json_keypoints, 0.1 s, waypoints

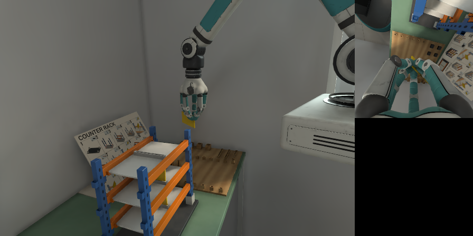R 549 66 1141, 4 1 -100, 95 -31 3, 9, tips 0 -14 145, 8 -3 147, 8 9 146, -7 10 145, -7 -2 146. Base. Camera -13 699 1368, 69 -67 -26, -71 -71 -5
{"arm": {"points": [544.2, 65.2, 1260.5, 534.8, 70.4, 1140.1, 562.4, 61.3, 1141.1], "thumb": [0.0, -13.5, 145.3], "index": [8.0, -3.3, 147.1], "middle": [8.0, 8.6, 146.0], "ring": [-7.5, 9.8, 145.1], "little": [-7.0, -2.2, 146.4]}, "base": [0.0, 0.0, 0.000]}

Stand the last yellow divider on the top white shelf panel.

{"arm": {"points": [493.7, 186.6, 1318.4, 495.7, 190.3, 1198.0, 515.6, 191.2, 1200.0], "thumb": [1.0, -4.6, 140.3], "index": [-2.1, 1.8, 140.9], "middle": [-4.1, -5.5, 135.0], "ring": [-0.2, 0.5, 137.6], "little": [11.0, 0.8, 134.4]}, "base": [1.0, -0.2, 0.000]}
